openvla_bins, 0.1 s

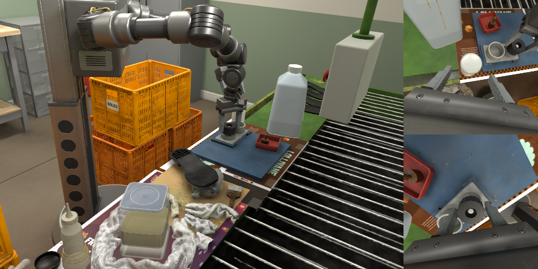R 108 -29 1305, -5 89 46, -88 17 -44, 63. L 145 -184 1467, 31 95 -2, -79 24 -56, 85. Base. Camera 1438, 5 -89 -46

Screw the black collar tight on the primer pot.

128 128 128 128 128 128 53 128 128 128 128 128 128 196 128 128 128
